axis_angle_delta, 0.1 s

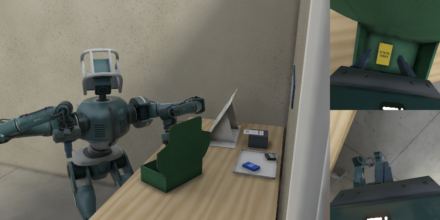R 301 -271 169, 1 0 -100, 0 -100 0, 0. L 442 211 105, 35 8 -93, 24 -97 0, 73. Base. Camera 1664 -602 768, -82 50 -28, 52 85 -1

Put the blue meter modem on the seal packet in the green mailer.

right position: 0.0 0.0 0.1; gripper: 0.5
left position: 0.7 5.8 1.5; rotation: 0.09 0.77 -0.64 1.3; gripper: 7.8
base: 0.0 0.0 0.0
